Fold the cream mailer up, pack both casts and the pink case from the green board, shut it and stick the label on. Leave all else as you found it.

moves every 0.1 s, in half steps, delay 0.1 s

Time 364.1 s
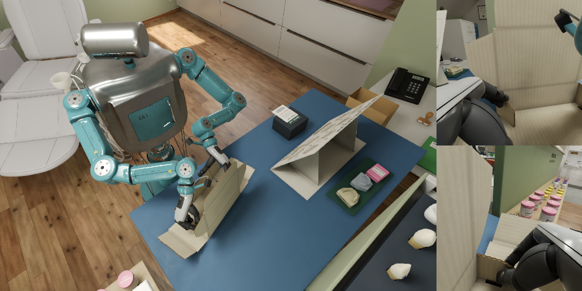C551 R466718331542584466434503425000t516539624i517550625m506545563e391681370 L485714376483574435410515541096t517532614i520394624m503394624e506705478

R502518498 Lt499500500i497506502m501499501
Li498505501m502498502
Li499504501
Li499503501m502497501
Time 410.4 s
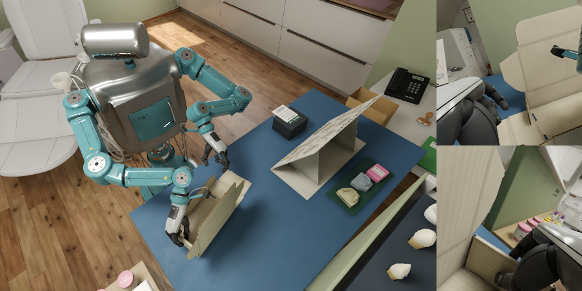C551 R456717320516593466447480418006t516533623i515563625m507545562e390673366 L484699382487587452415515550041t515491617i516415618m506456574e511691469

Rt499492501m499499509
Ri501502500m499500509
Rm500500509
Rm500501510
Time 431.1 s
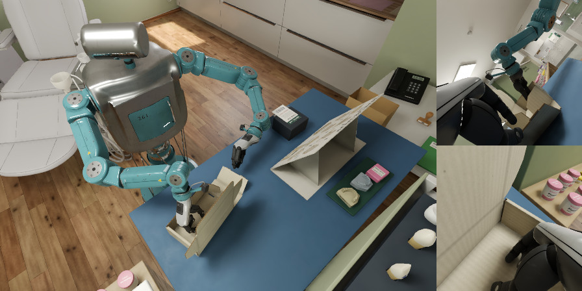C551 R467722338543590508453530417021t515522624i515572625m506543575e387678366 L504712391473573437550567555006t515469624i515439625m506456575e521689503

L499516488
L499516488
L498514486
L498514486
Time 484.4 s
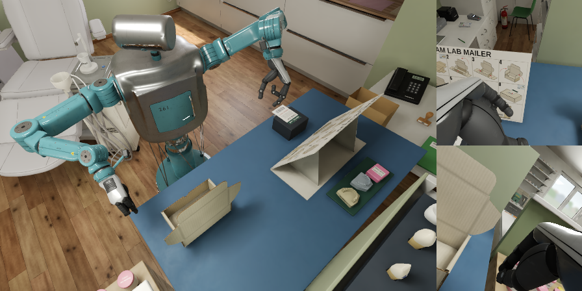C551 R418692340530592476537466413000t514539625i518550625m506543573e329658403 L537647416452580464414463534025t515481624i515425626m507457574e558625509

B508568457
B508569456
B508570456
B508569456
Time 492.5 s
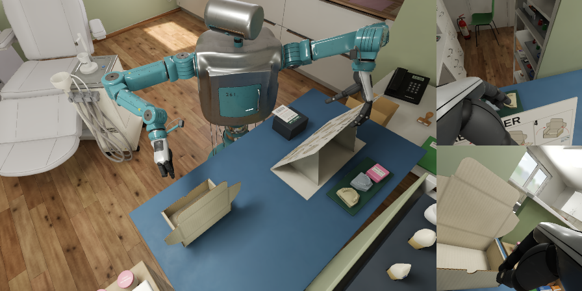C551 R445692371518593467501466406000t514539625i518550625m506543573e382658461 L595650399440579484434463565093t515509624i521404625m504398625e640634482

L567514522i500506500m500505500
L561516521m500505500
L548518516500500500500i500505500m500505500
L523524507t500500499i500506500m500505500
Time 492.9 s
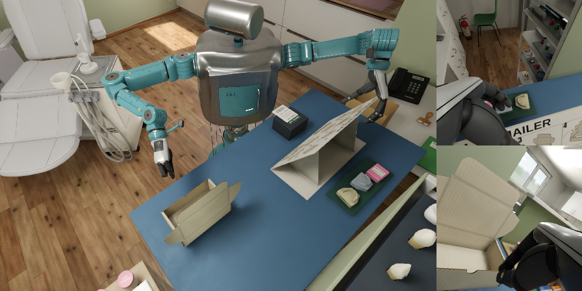C551 R445692371518593467501466406000t514539625i518550625m506543573e382658461 L608653404440579483434463565081t515503625i521410625m504404625e644642489

L500528502500500500500t500498499i500506500m500505500
L485532496t500497500i500505500m500505500
L481534494t500496500i500505500m500505500
L479532494t500495500i500505500m500505500
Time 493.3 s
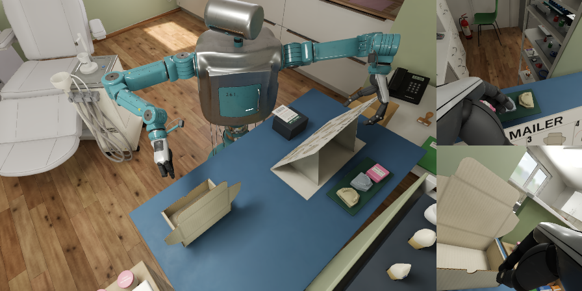C551 R444692371518593467501466406000t514539625i518550625m506543573e382658461 L608659404440578483434463565072t515501624i521416625m504410625e645645490

L481530496i500505500m500505500
L488518497t500496500i500505500m500505500
Lt500496500i500505500m500505500
Lt500496500i500505500m500505500
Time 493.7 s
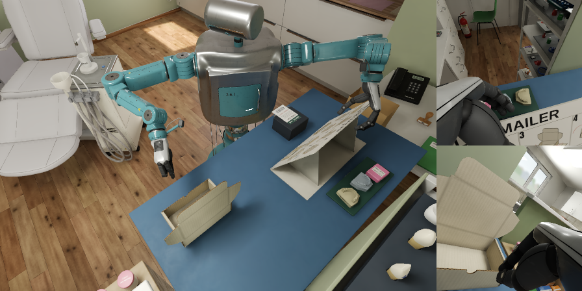C551 R445692371518593467501466406000t514539625i518550625m506543573e382658461 L605664403440578483434463565061t515496625i521422625m504416625e645646490

Lt500496500i500505500m500505500
Lt500495500i500505500m500505500
Lt500495500i500505500m500505500
Lt500495500i500505500m500505500
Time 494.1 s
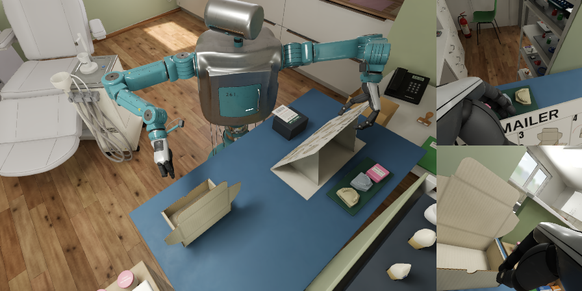C551 R445692371518593467501466406000t514539625i518550625m506543573e382658461 L605664403440578483434463565050t515490625i521428625m504422625e645646490

Lt500495500i500505500m500505500
Lt500495500i500505500m500505500
Lt500495500i500505500m500505500
Lt500495500i500505500m500505500
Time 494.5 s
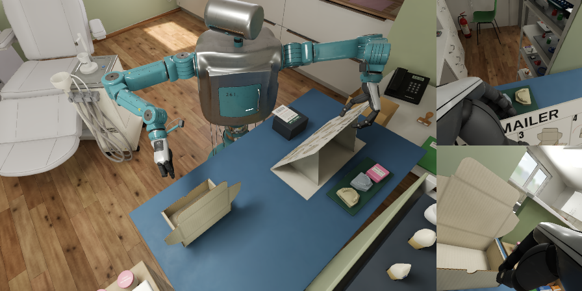C551 R445692371518593467501466406000t514539625i518550625m506543573e382658461 L605664403440578483434463565038t515485625i521435625m504429625e645646490

Lt500494500i500505500m500505500
Lt500494500i500505500m500505500
Lt500494500i500505500m500505500
Lt500494500i500505500m500505500
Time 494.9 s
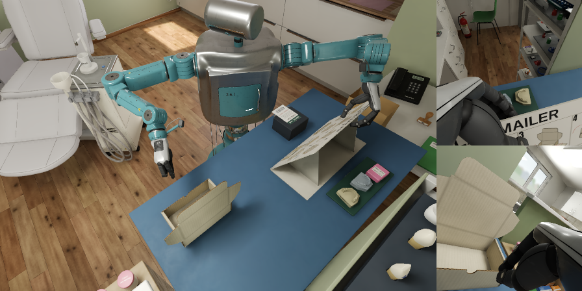C551 R445692371518593467501466406000t514539625i518550625m506543573e382658461 L605664403440578483434463565026t515478625i521440625m504435625e645646490

Lt500494500i500505500m500505500
Lt500494500i500506500m500505500
Lt500494500i500506500m500505500
Lt500494500i500500499m500505500
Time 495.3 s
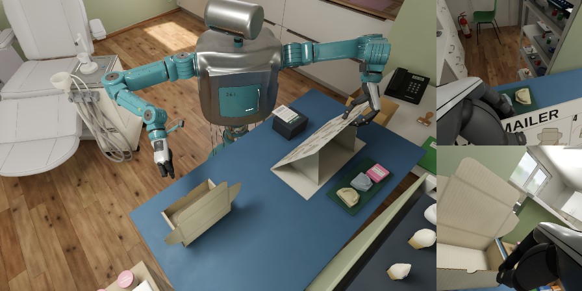C551 R445692371518593467501466406000t514539625i518550625m506543573e382658461 L605664403440578483434463565013t515471625i521446626m504441625e645646490

Lt500494500i500499499m500505500
Lt500494500m500505500
Lt500494500m500505500
Lt500494500
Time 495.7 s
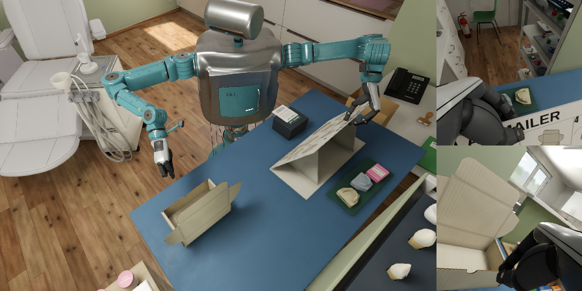C551 R445692371518593467501466406000t514539625i518550625m506543573e382658461 L605664403440578483434463565003t515464625i521446625m505447626e645646490

Lt500494499m500501499
Lt500491497i499505498m500504498
Lt502481492i499512495m500508496
Lt503472487i498518492m500512494
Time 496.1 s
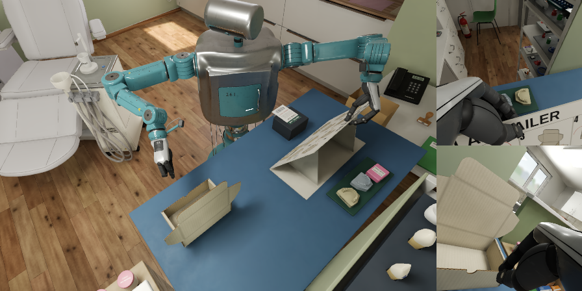C551 R444692371518593467501466406000t514539625i518550625m506543573e382658461 L605664403440578483434463565000t515461624i521447625m504447626e645646490

Lt503472486m501512493
Li497517492
Lt502471486
L495496507
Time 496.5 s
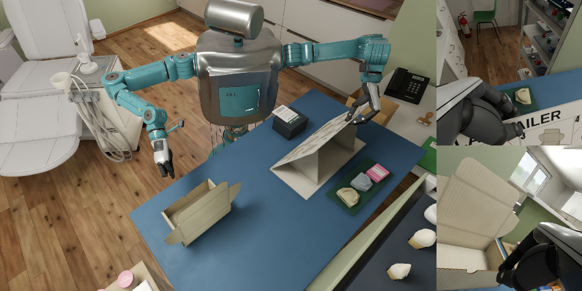C551 R445692371518593467501466406000t514539625i518550625m506543573e382658461 L605664403440578483434463565000t516460624i521448625m507448626e645646490

L484486520t503473487m498512494
L474478531
L470474534
L470472536
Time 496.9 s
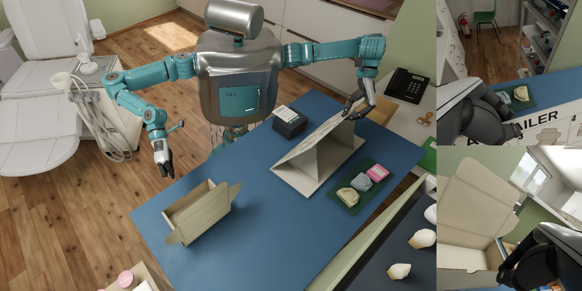C551 R445692371518593467501466406000t514539625i518550625m506543573e382658461 L600660409441579483433464565000t513460624i518448624m502448626e645645491

L472472536
L475468531
L481460522
L488446514
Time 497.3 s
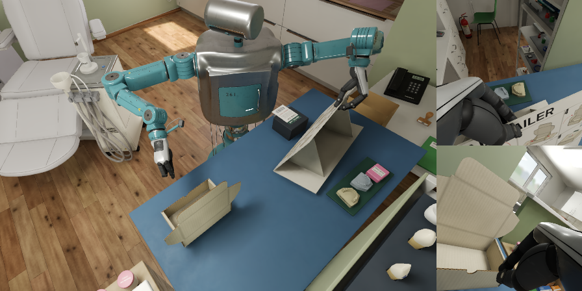C551 R445692371518593467501466406000t514539625i518550625m506543573e382658461 L595654415441579483433464565000t513460624i518448624m502449625e645643491

L495436507
L498442502
L500468500
hold
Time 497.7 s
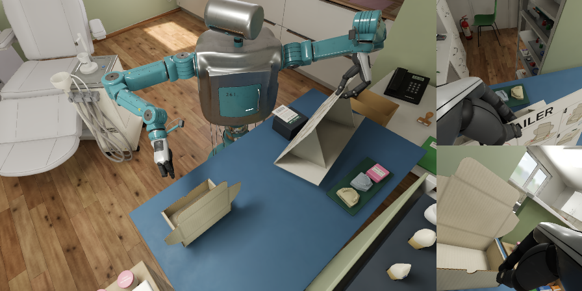C551 R444692371518593467501466406000t514539625i518550625m506543573e382658461 L594643416440579483434464565000t514460624i518448624m502449625e643638489

hold
hold
hold
hold
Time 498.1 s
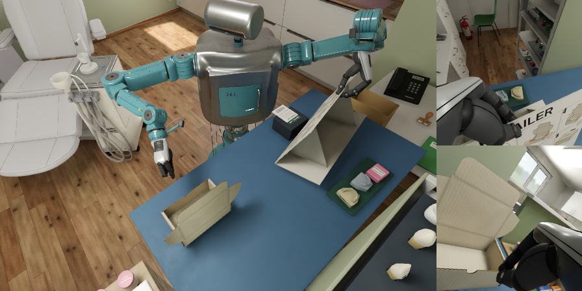C551 R445692371518593467501466406000t514539625i518550625m506543573e382658461 L594643416440579483434464565000t514460624i518448624m502449625e643638489

hold
hold
hold
hold
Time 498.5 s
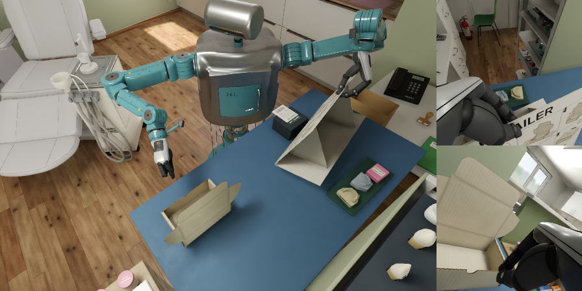C551 R445692371518593467501466406000t514539625i518550625m506543573e382658461 L594643416440578483434464565000t514460624i518448624m502449625e643638489

hold
hold
hold
hold
